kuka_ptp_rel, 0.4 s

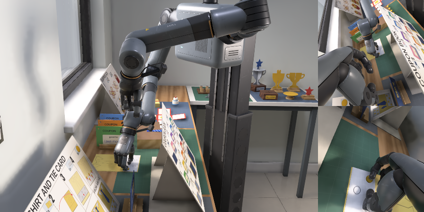R joints 5 26 -56 89 1 -41 33, 430 -49 5, -6 -3 -100, 85 51 -7, 10, tips 17 28 108, 26 65 108, 6 43 74, -13 40 66. L joints 85 69 -90 99 124 -67 -76, 540 205 334, 8 19 -98, 37 91 21, 10, tips 17 -28 107, 26 -65 109, 6 -44 74, -13 -40 67. Torso joints 830. Base. Camera 1070 1074 717, -55 -77 -32, -82 58 1

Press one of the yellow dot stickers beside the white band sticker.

R: PTP_REL {A1 -0.32, A2 1.49, A3 0.25, A4 3.45, A5 0.78, A6 -1.85, A7 -0.42}
L: PTP_REL {A1 0.04, A2 0.03, A3 -0.01, A4 0.10, A5 -0.03, A6 0.02, A7 0.08}
L: GRIP(10.7)
